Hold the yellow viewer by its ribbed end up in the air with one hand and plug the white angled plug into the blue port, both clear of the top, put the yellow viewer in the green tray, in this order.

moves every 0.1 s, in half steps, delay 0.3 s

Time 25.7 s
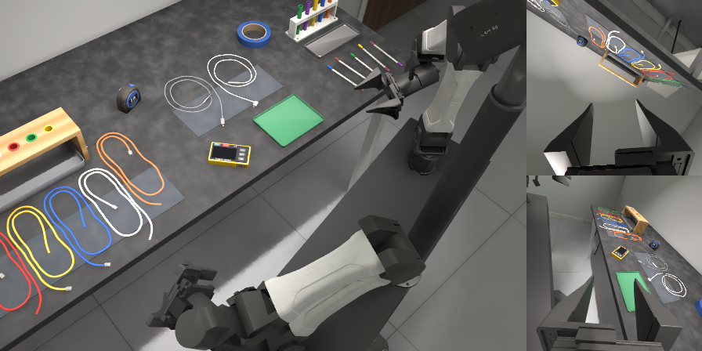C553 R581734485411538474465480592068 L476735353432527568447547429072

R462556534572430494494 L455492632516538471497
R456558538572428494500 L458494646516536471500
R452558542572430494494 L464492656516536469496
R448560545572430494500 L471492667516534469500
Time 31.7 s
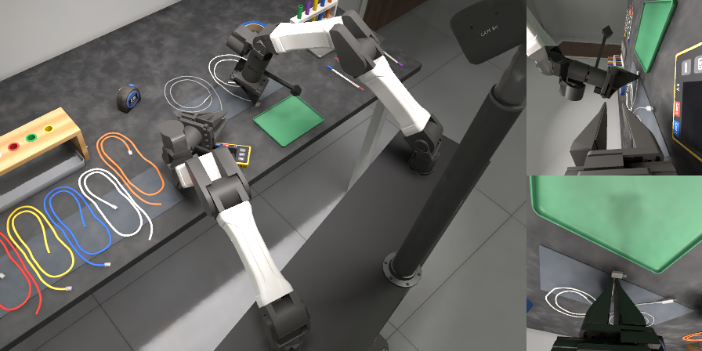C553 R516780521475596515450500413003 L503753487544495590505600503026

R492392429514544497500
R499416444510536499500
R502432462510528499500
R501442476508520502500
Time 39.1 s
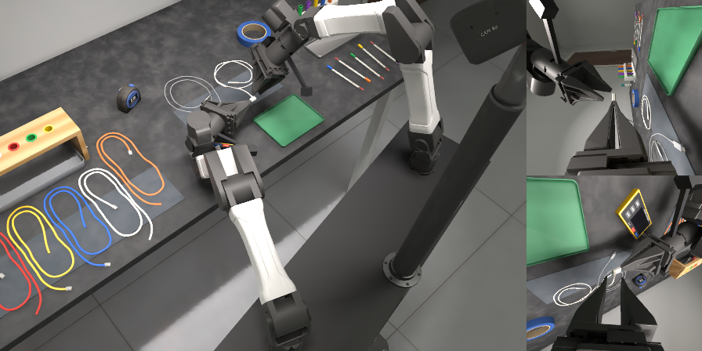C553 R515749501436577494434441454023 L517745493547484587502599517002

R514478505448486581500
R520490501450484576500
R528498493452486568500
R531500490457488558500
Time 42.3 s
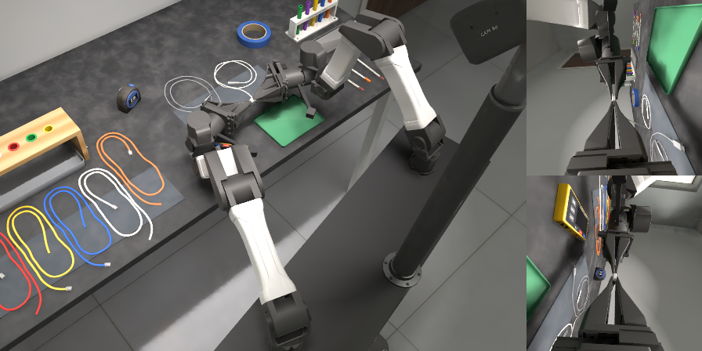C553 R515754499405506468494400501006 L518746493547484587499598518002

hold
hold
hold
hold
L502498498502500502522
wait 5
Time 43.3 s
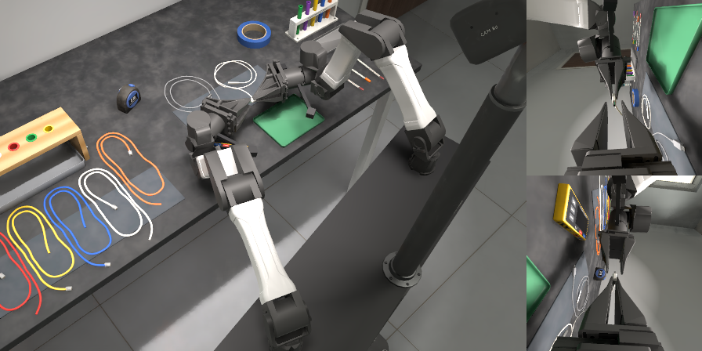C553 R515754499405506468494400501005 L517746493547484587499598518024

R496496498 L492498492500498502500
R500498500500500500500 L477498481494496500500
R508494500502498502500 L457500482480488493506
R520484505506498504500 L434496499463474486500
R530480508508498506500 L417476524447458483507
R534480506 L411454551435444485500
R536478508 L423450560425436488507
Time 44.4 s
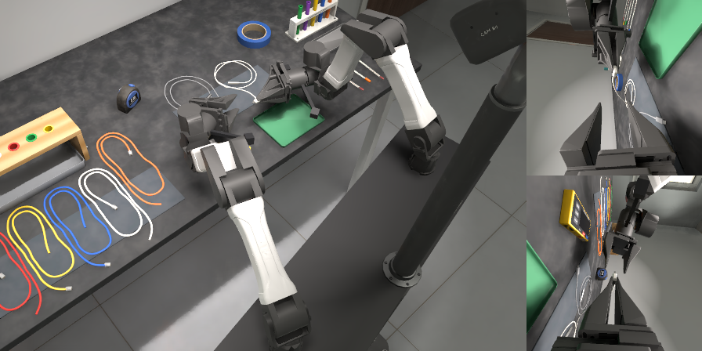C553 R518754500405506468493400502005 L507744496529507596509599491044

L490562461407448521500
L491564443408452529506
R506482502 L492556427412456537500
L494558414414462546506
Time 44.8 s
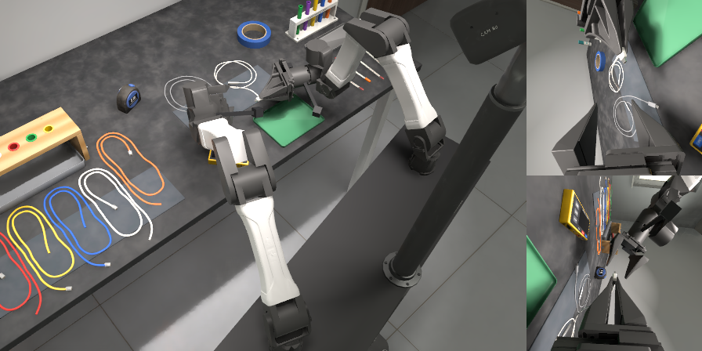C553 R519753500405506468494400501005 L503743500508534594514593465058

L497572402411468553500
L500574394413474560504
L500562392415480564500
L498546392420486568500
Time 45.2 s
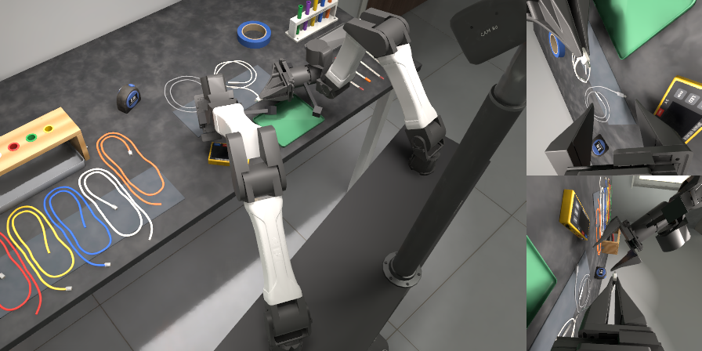C553 R520753500405506468494400501005 L505755494486568572514573433070

L495536396422490572500
L495532398426494574500
L497530404428498576500
L502526416434504575500
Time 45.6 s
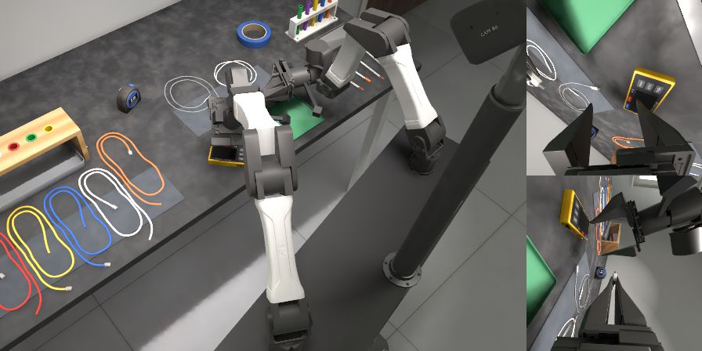C553 R520753500405506468494400501005 L508760484463581546506552415074

L507520436446508569500
L508524462461510558500
L509538490476508543500
L504548508489506527500
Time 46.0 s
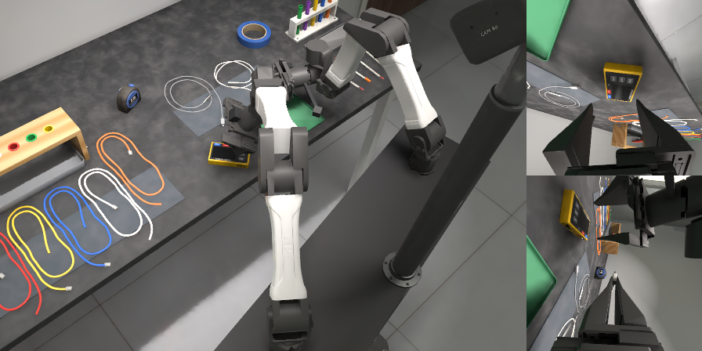C553 R520753500405506468494400501005 L510762474441576525496528404074

L501552516
R506482502 L497548512496502508500
L497536510
L497522512
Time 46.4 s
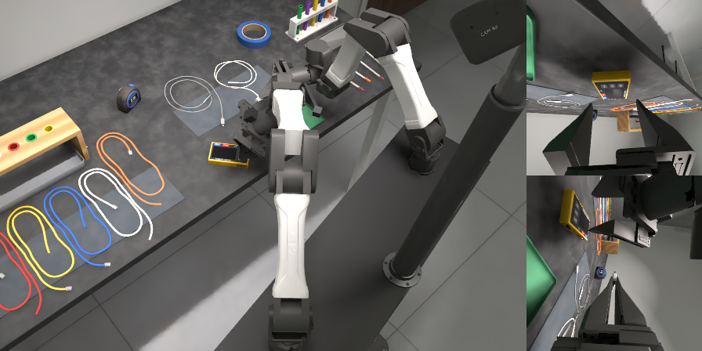C553 R520753500405506468494400501005 L513766472429567520488516402074

hold
hold
hold
hold
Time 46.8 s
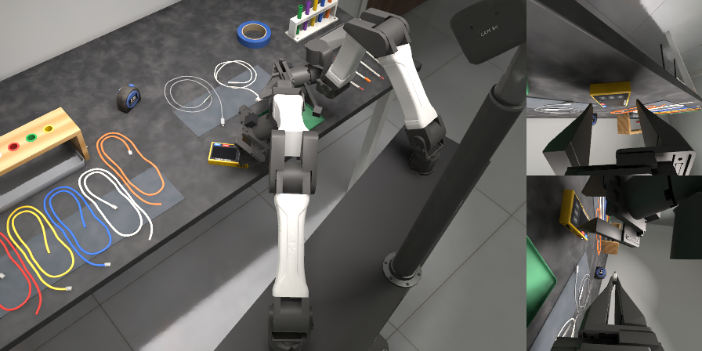C553 R520753500405506468494400501005 L513770472428567519487514402074

hold
L496524502494500498500
L494536496490498493500
L494550496488498491500
L496558494
L496558496490498493500
L496550504496498494500
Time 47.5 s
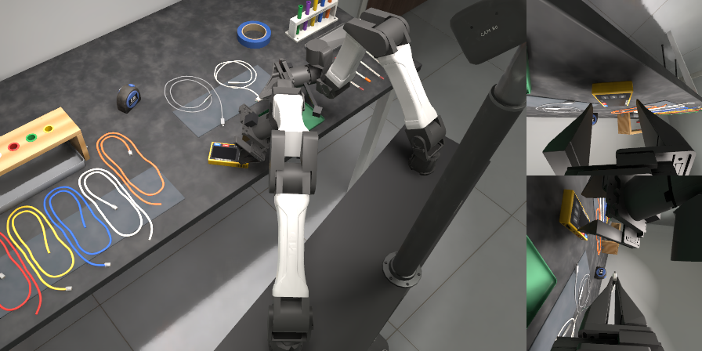C553 R520753500405506468494400501005 L513770473428567520487515402074

L498538508
L499526510
hold
hold
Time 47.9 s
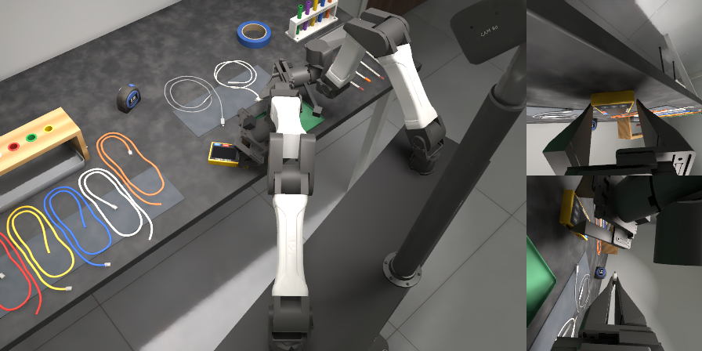C553 R520753500405506468494400501005 L512775473429569517488512401074

hold
L500518508
L500518508502500498476
hold
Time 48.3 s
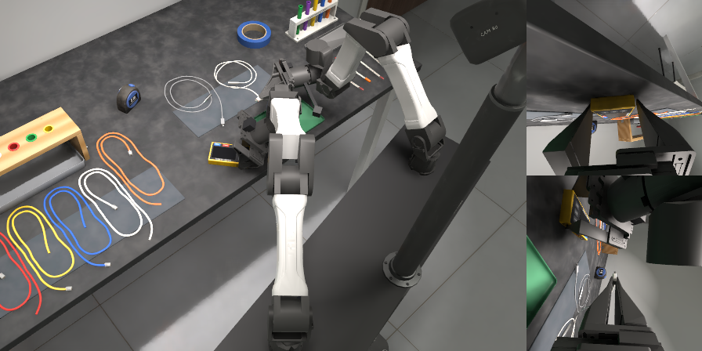C553 R520753500405506468494400501005 L512777473430569517488512401074

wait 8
R504490502504500502500 L500472506502502498500
R500498500500500500500 L498430506502506498500
R500500500 L494402504500514494500
L486378501501526490500
L476358507505538484500
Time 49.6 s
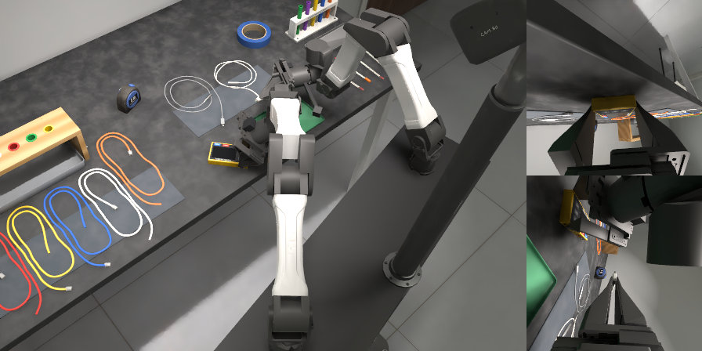C553 R520753500405506468494400501005 L512776474430569517488513402065

L461346512513548483500
L449356511519556483500
L447376511521564485500
L456400506521568489500
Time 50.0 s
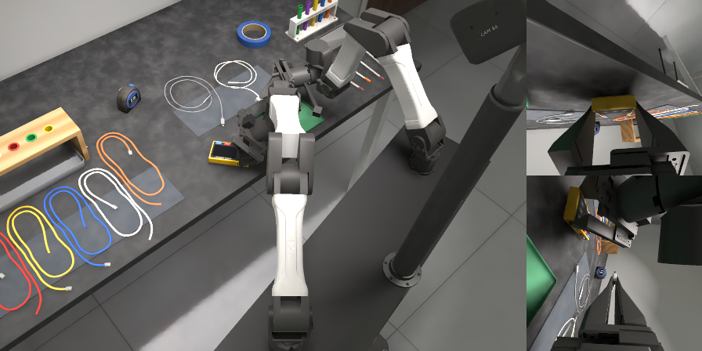C553 R520753500405506468493400501005 L512771473433572519482510402065

L468418504518572493500
R500500504500502500500 L482426507520574495500
R496498508502506500500 L487426509524574499500
R490492507504516500500 L491424514528574501500
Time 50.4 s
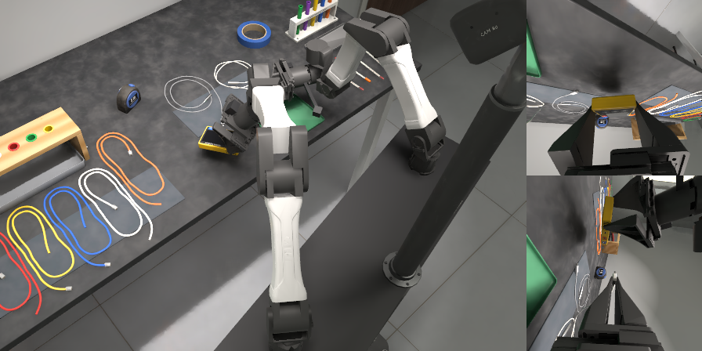C553 R520753500405506468493400501005 L504756470444576534465515408065

R480486507508528498500 L493424514532574504500
R474484501508542494500 L495426516534572508500
R470478494510554493500 L497430518536572510500
R465472486515560491500 L499434518535570514500
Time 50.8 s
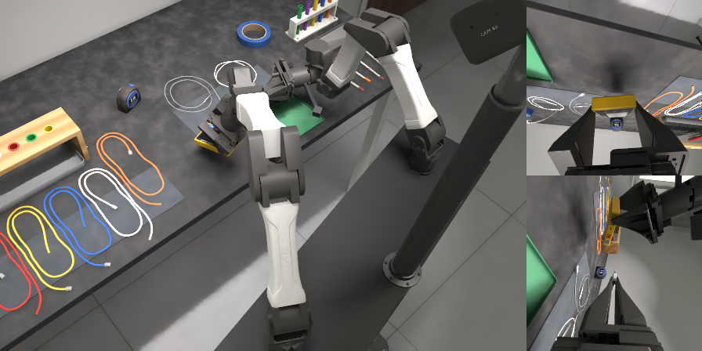C553 R519753500405506469493400501005 L501753467458577548442518420065

R469472482517566489500 L503436520537570516500
R479480479517570485500 L505436518539568516500
R493486474517572481500 L505436518541568518500
R510484460521572481500 L505436516541566518500
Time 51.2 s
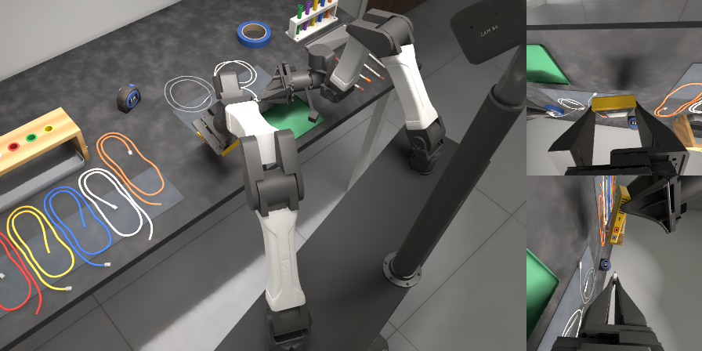C553 R518754499402510482489401503005 L499750465471574561426523437065

R523480449521570481500 L505436514543564520500
R519480445519556485500 L505438514543560520500
R507486448 L507440510541554520500
R488504469508528492500 L507444510537546518500
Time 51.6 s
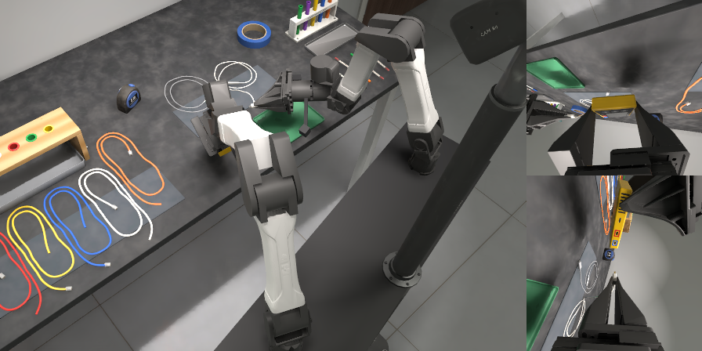C553 R515751490402518509482402501005 L500750464488567573410524463065

R475524485502516492500 L505446510533538516500
R474532495498508492500 L503448512
R476530499 L499448512
R480522501 L497450512522516509500
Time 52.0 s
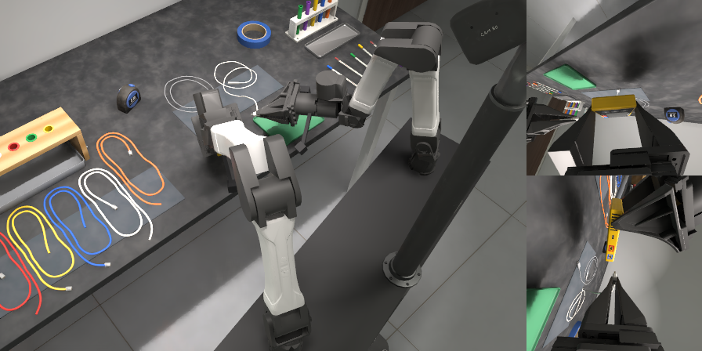C553 R515747480406520526479402497005 L500749463501560580404522485065

hold
L495452512
hold
hold
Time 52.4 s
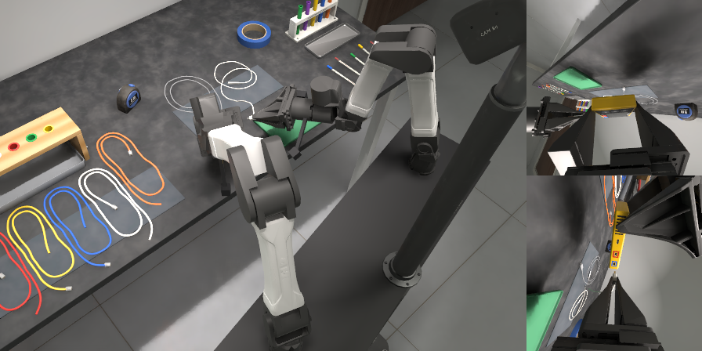C553 R513750479407522529476403497005 L501749463507557582402520495065

L497452512
hold
hold
hold
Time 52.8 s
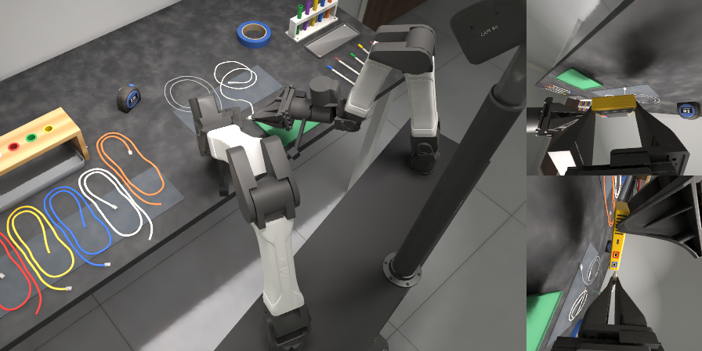C553 R513750479407522529476403497005 L501749463508557582402519497065

R496504500498500498500 L505460514516508501500
R500498498498500500500 L513466515514510497500
R500496492494496502500 L519464515514510493500
R499494486490494503500 L521464515513510489500
R499494488492494502500 L517464515512510493500
R500496494496498502500
R500498498 L509466515512508497500
R500498500500500500500 L505466514512506499500
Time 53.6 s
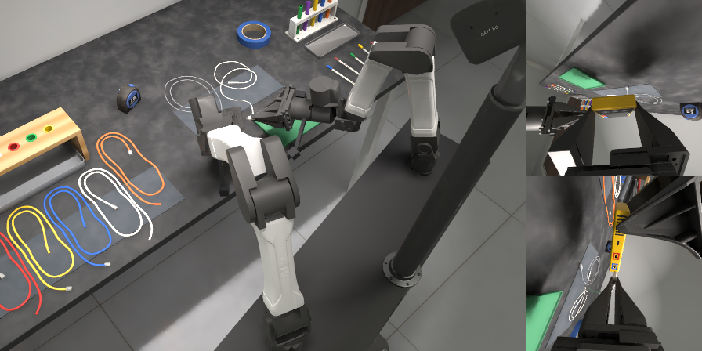C553 R513750479407522529477403497005 L502749463511556582402521499065

hold
hold
hold
hold
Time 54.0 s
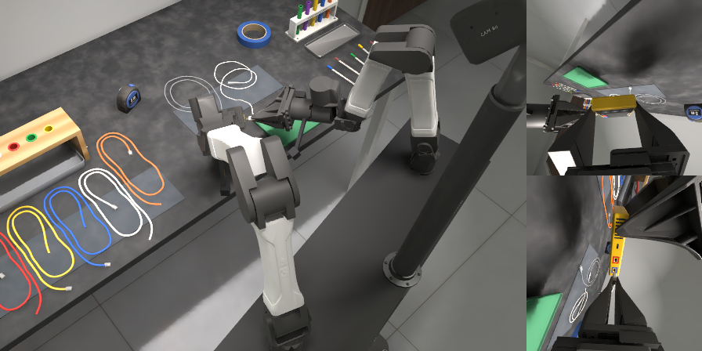C553 R513750479406522528477403499005 L503749463514555582403523501065

hold
L505468512512506499500
L509470513512508499500
L505470512510506499500
L501472512510504501500
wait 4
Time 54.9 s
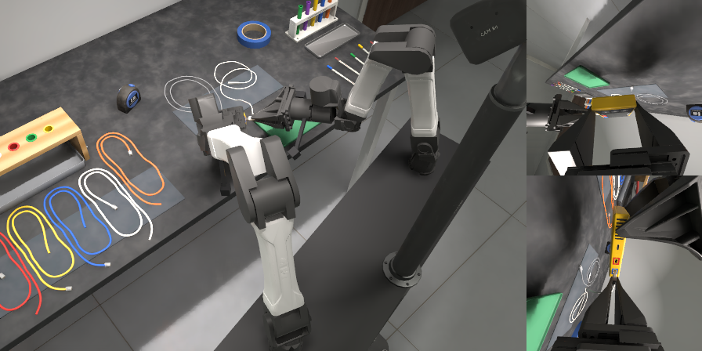C553 R513750479406522528477403499005 L504749463516555582403524503065

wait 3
R498496498498500500500 L517468513512508497500
R496496496496498502500 L537462514513516491500
R492494494 L567454514515528485500
R490492491496496502500 L592446511517538481500
R489492489 L610440510519546477500
R485492487496494502500 L626436507519552473500
R483492485 L642432503520560471500
R481490483498492504500 L656428498522566467500
R481490483 L670424495522572465500
R479488481498490504500 L681422491522578463500
L681422489522578463500
L677424489
R481490483498492504500 L661430492520570467500
R483490487498494502500 L640436495518562471500
R487492489 L620442498517552475500
R488492491498496502500 L604446501515546479500
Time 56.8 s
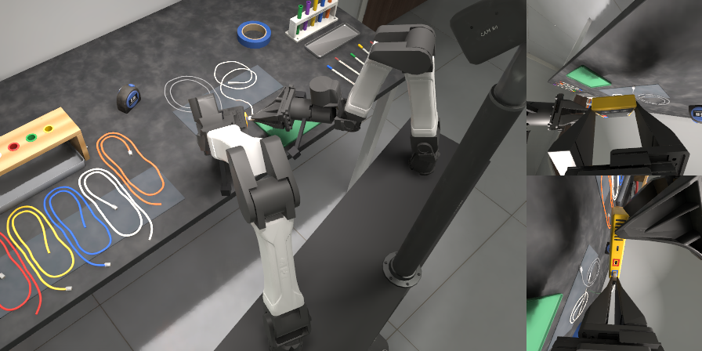C553 R513750478406522527477403500005 L506748464518553583403525505065

L600448501517544479500
L602446503517544479500
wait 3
R488500491500496498500 L632442509517548479500
R488508491502498494500 L662438512517554477500
R485508487502496494500 L692428508520566471500
R481506483502492496500 L720420499522578467500
R477502477502490496500 L737414490524588463500
R471498470502486498500 L759404479526600457500
R464494462502484500500 L815382450529628443500
R458492456502480502500 L867362423532654432500
R458490454 L869362419532656432500
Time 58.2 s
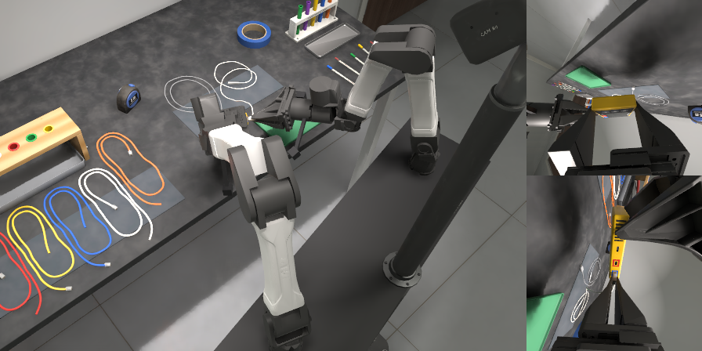C553 R513750478407522528476403500005 L508747465518553583403525504065

R460490458500482502500 L842372426529646439500
R469492470500488502500 L753402455522608457500
R481496487502494500500 L655436484515564475500
R492500500502500498500 L564460499511526491500
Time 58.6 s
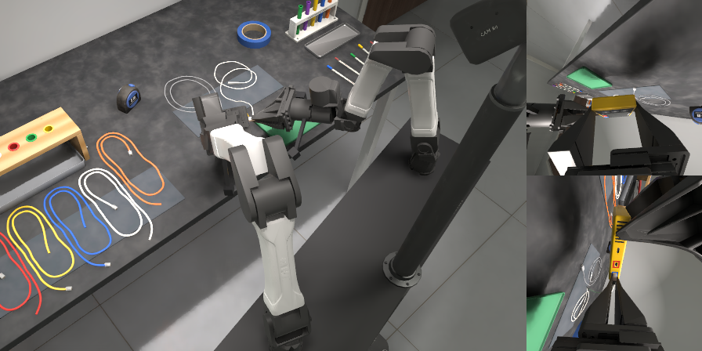C553 R513751478407523528475403499005 L510747466519552583404527506065

R501504510502504498500 L490480507506494504500
R505506512502506496500 L458484508503480510500
R507506514 L439484511503472514500
R507506512502506496500 L437480513505472514500
L443476515509476513500
R502504502500502498500 L471470519512486509500
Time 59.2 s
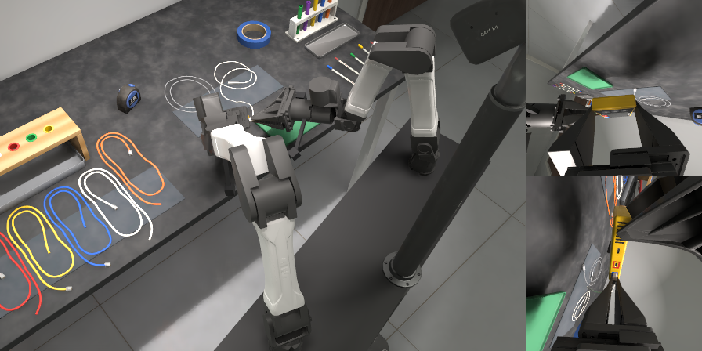C553 R513751479407524529475403499005 L508748464518555582403525504065

R500502500500500498500 L499466522514498503500
R500502498 L505464522514500503500
hold
L503466520
R500502500
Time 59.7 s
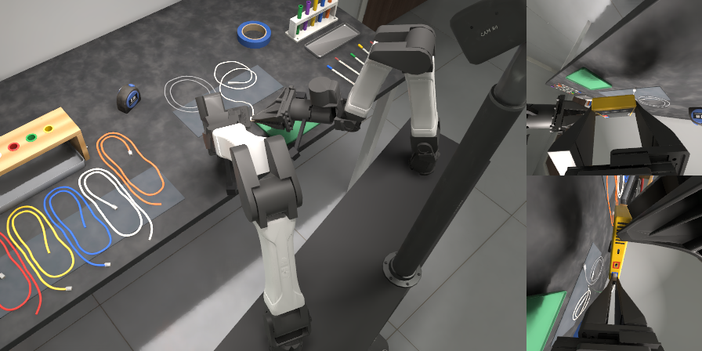C553 R513752479408524530474403499005 L508749464515556581403524501065

hold
hold
R500502500500500498516
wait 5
R512496499 L499468518512500503500
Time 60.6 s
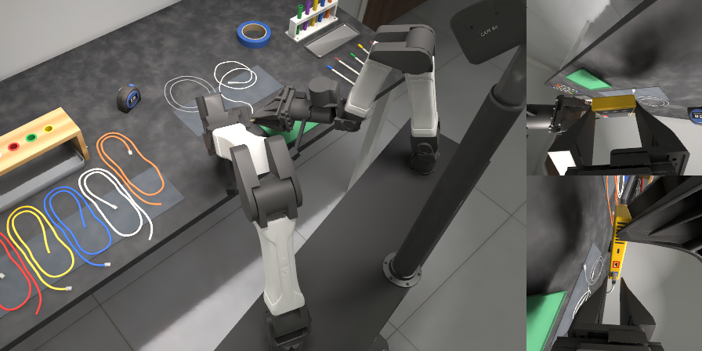C553 R513752479408524530474403499021 L507749464515557581403524501065

R532486494500500500500 L499472514510502503500
R562478497498500498505 L505482520508506504500
R596474507496498492500 L514498533501512510500
R614468532497502490507 L531512558497520518500
R617462566495508488500 L553524589495532526500
R612456586497512490505 L576534614494540532500
R601448597498516492500 L596540625494546536500
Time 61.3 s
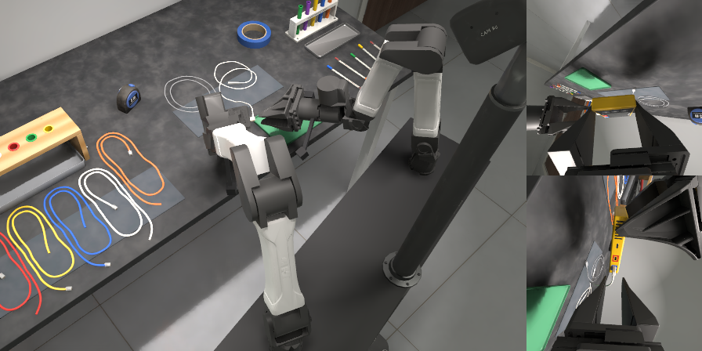C553 R520749479408525530474403500032 L508750464515557581403524502065

R595442597498518496500 L608540628496548538500
R593444593500518496500 L618538626500548540500
R586448583500518498500 L618534620504544538500
R570454570502516498500 L614528612510540537500
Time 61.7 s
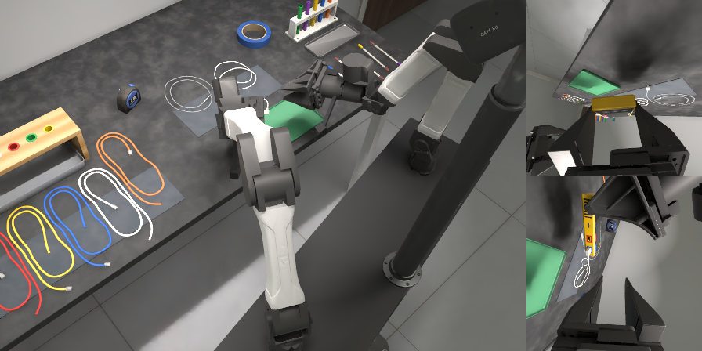C553 R534737494411522540476403500037 L517753478521560577402513516065

R551458553504512500503 L601528597512534531500
R532464538504508500500 L578528580517524523500
R521472525504504500500 L551536555513516515500
R513476519504502500500 L527548527508510508500
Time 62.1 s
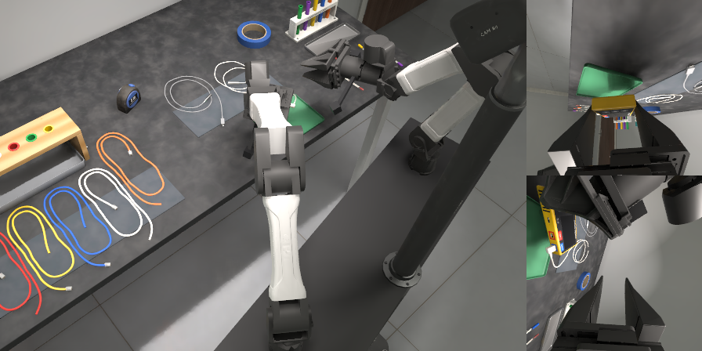C553 R546730507416521551477403502037 L534758495527562574407498536065

R507478512504502502500 L509550511504504504500
L497538510504502504500
L495524510
hold
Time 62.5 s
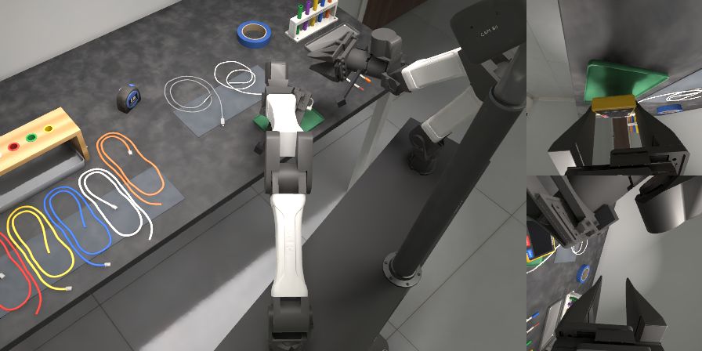C553 R549727511418520554477403502040 L543764501529563572410492544065

hold
hold
hold
hold
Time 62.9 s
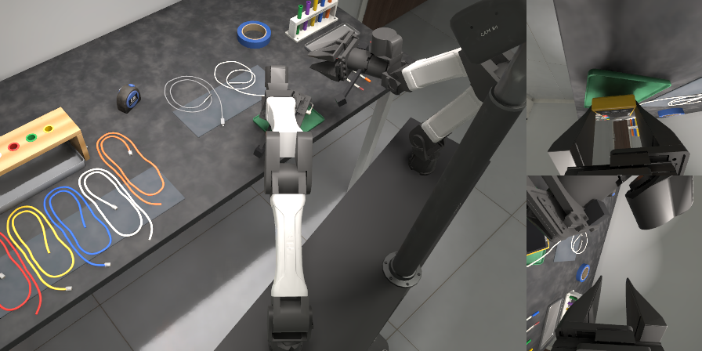C553 R550727511418520554478403502040 L543766500529563572411491544065

L491504522512504499500
L484500529516506497500
L483512527514506495500
L483524519510506495500
L485528515508504496500
L493526512
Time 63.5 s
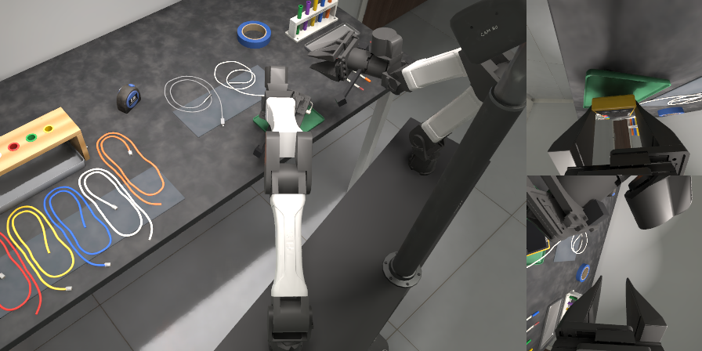C553 R550727511418520554478403502040 L542767501529562573411491544065

L500524508506504498500
L504526504504504498500
L504538496498504500500
L503548488494504500510
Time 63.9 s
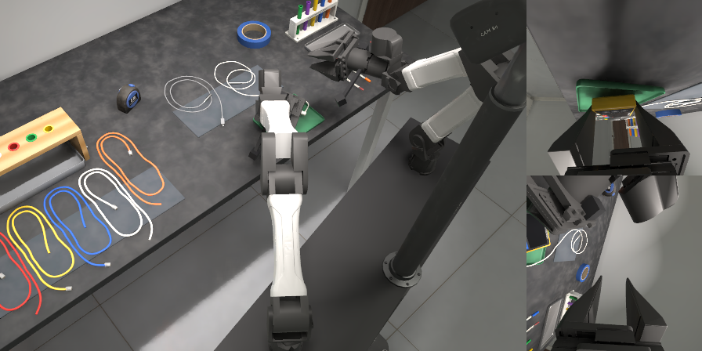C553 R550727511418520554478403502040 L540770502530561573410491544065

L501548488
L501546488494502500500
hold
hold
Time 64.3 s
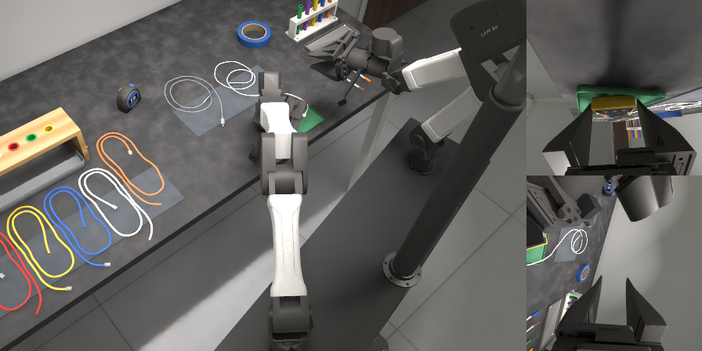C553 R550727511418520554478403502040 L540771502530561573411492544075

L501538490494502500500
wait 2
L498488494498500500500
L498444498502500500500
L498424498
L496412492
L497402476500500500500
L496392462500500500500
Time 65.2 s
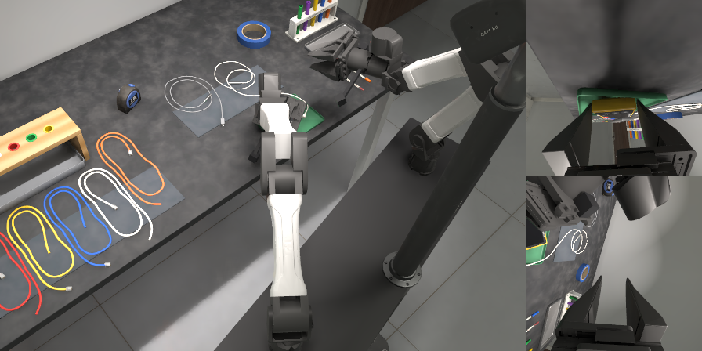C553 R550727511418520554478403502040 L540772501530562573411492544075

L495378446
L494380432
L492398431500500500500
L491416439
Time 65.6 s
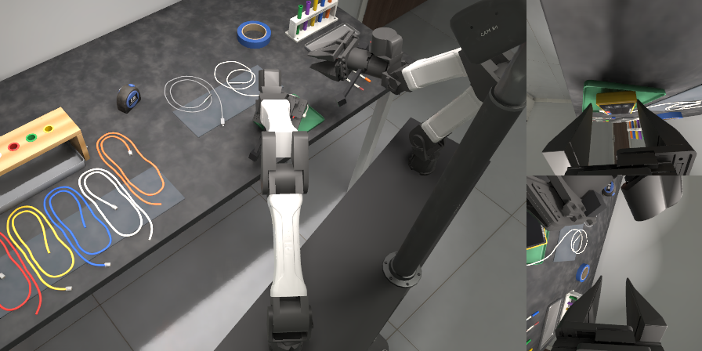C553 R550727511418520554478403502040 L540766499530563571411493544075

L491438451500500500500
L492456462
L492470470
L493478476
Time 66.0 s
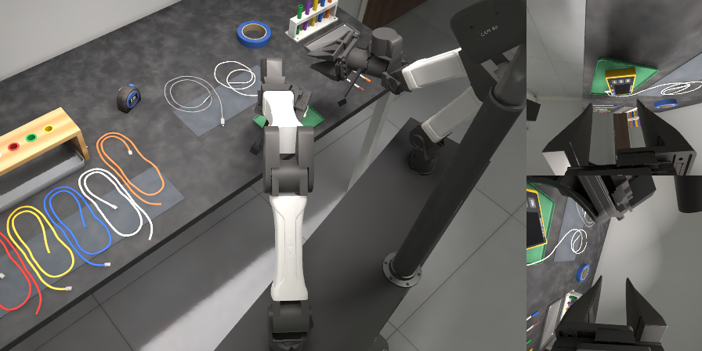C553 R550727511418520554478403502040 L540752492530562572411492544075

L495480482500500500500
hold
hold
hold
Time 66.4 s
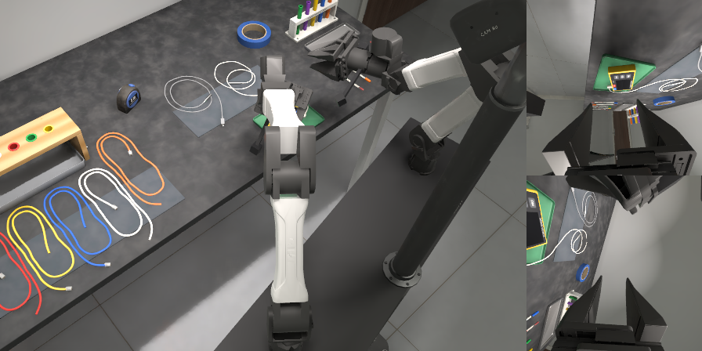C553 R550727511418520554478403502040 L539749488530562572410492544075

hold
hold
hold
hold
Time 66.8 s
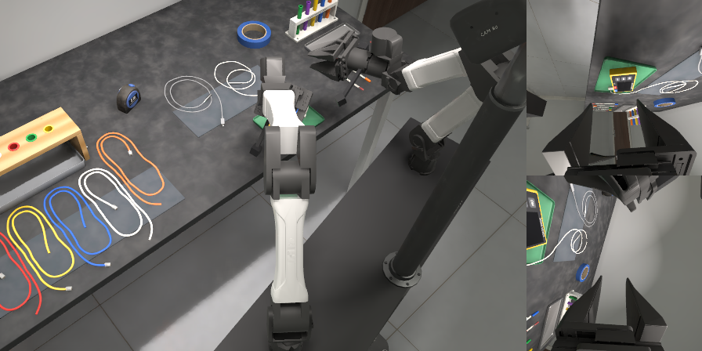C553 R550727511418520554478403502040 L539749487530563572410493544075

hold
hold
hold
hold
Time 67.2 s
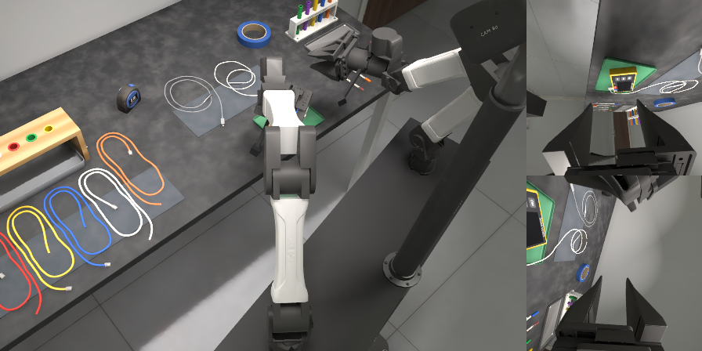C553 R550727511418520554478403502040 L539749487530563572410493544075

hold
hold
hold
hold
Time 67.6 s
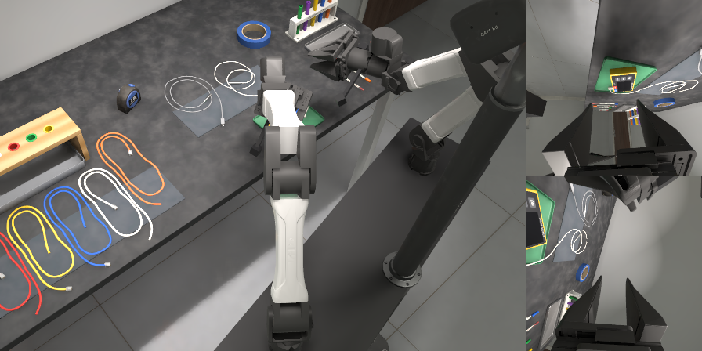C553 R550727511418520554478403502040 L539749487530563572410493544075

done
